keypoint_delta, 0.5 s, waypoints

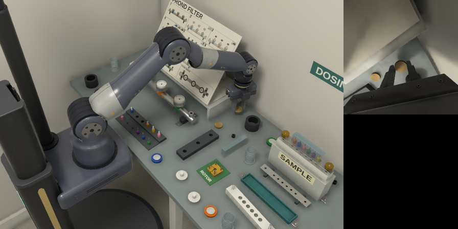R 269 1048 1095, 0 100 0, 94 0 35, 33. Base. Camera 1892, 0 70 71, 100 1 0

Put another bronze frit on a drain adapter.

R456383482502501516499501484 B500500500
